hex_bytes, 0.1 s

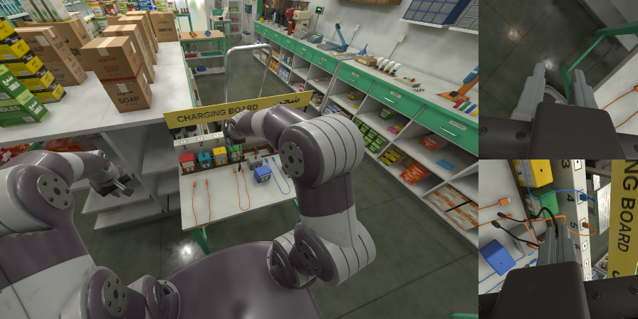R -31 446 534, -19 75 64, -22 -66 71, 2. L -456 542 326, -25 95 20, 64 1 77, 31. Base. Camera 775, 0 74 67, 100 0 0

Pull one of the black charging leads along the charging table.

7E78637C17B4802801FFF800800800800800800ABB800800800
